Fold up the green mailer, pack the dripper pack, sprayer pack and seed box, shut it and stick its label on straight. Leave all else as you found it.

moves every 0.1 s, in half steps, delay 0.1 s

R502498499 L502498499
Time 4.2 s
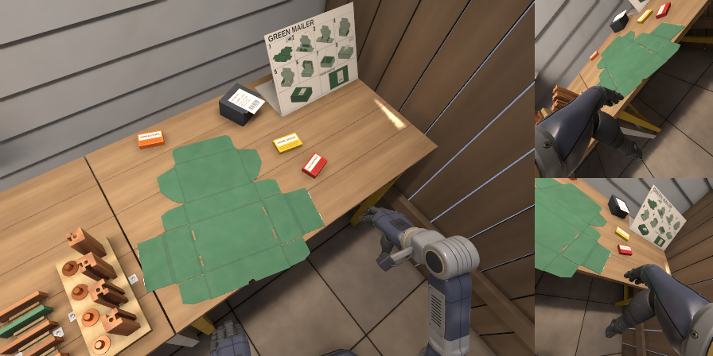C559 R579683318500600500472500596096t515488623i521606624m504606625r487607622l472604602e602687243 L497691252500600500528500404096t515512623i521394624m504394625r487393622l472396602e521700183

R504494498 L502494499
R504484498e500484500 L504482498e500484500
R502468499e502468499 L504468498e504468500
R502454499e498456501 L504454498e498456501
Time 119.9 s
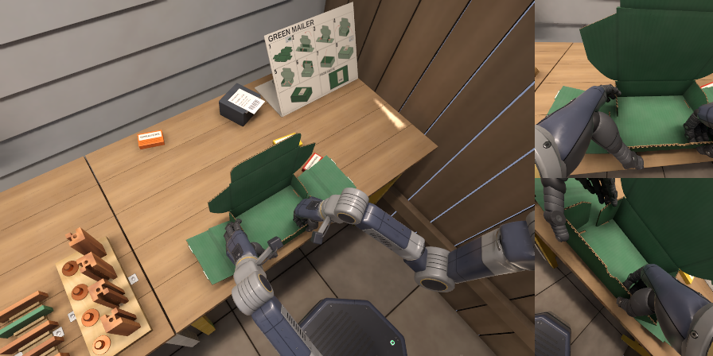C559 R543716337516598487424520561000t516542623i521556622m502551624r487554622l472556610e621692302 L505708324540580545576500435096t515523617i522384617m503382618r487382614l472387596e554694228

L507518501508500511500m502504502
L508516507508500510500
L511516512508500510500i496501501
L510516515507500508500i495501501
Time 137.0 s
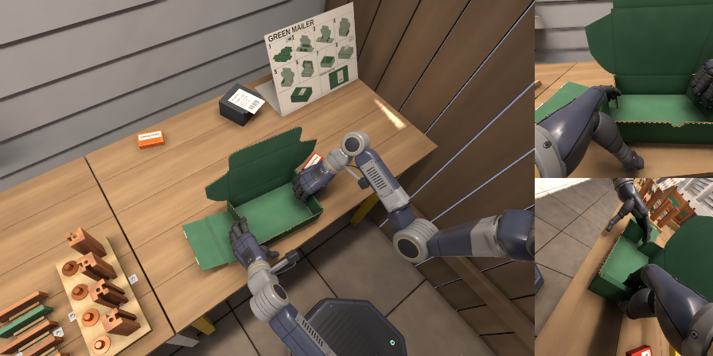C559 R546714362499600500411500455004t514538623i520557623m504558624r487561621l472562609e610686318 L507712328527578556574520436096t515523617i523384618m503382619r487382615l472386595e563695225

Rt497510496i500498499m500493497r500499500 L508446502499502503500t500497501i498504502m502506503r500504503l500504503
R502504499t498509497m500494498 L543458515490512515500t500488506i501512507m497511506r500512507l500511508
Rt498508497i500499499m500495498r500499500 L583468527480522527500i502512507m496512505r500513506
Ri500499500 L603474535475526534500i502512505m497511503r500513503l500510506
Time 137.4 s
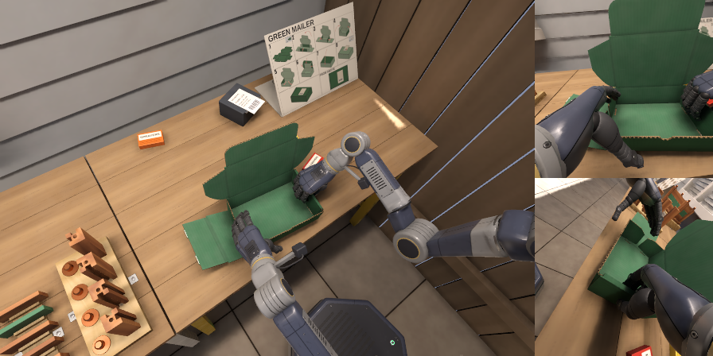C559 R546715362500600500411500455005t514538624i521557623m504558624r487560621l472562609e610686318 L513701330524583550568523431096t515517621i519389622m506392624r487390620l472393600e560695226

Rt498507497 L610476538474528537500t500489503i501512503m499511501r500511501l500508505
Rt498507498i500499500 L611476537474530537500t500489501i500509501m500512500r500512500
L609480536476528536500i500506500m500505500r500505500e436488549
Rt499507498 L595494532480522529500t500496500i500504500m500505500r500505500l500503502
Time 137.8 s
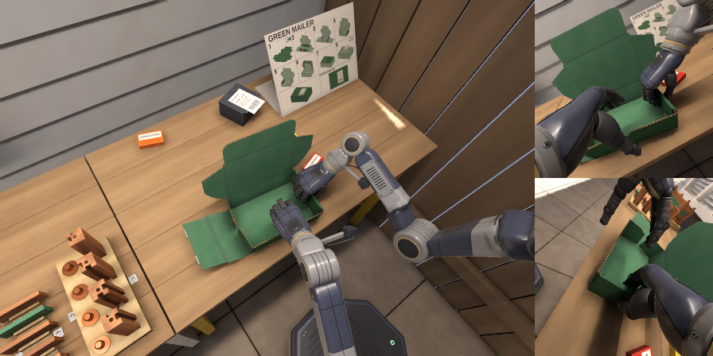C559 R546715362500600500411500455005t514537623i521558623m504558624r487560621l472562609e610686318 L537696337507595530545524414083t515503625i521404625m504406625r488405622l472402606e549694233

L576508527485516522500t500495500i500505500m500502500l500501501
L549520519492510511500t500495501i500502501l500504502
L524526510t500497500i500502500
L511516503t500498500i500502500m500501500
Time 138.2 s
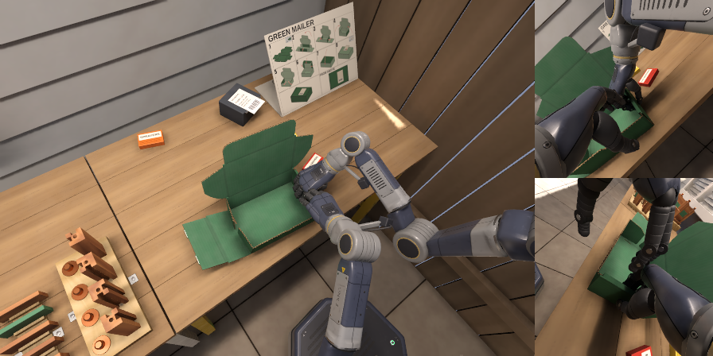C559 R546715362499600500411500455005t514537624i521558623m504558624r487560621l472562609e610686318 L550699342496598521533521408074t515497625i521408626m504409625r488408622l472405607e546692239

L504504500t500494500i500504500m500502500
Lt500499500i500499500m500500499
Lt500502500i500499500m500499500
hold
